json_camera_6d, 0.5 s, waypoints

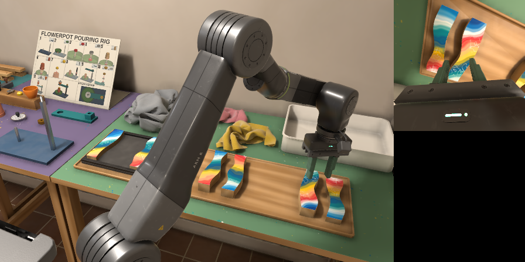R 340 118 921, -2 86 51, -99 3 -11, 43. Base. Camera 655, 2 -86 -51
{"arm": {"position": [0.340, 0.118, 0.921], "rotation": [0.110, 0.508, -0.854, -0.994, 0.035, -0.107], "gripper": 0.043}, "base": [0.000, 0.000, 0.000]}

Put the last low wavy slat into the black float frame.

{"arm": {"position": [0.395, 0.135, 0.908], "rotation": [-0.184, 0.497, -0.848, -0.983, -0.109, 0.149], "gripper": 0.043}, "base": [0.000, 0.000, 0.000]}
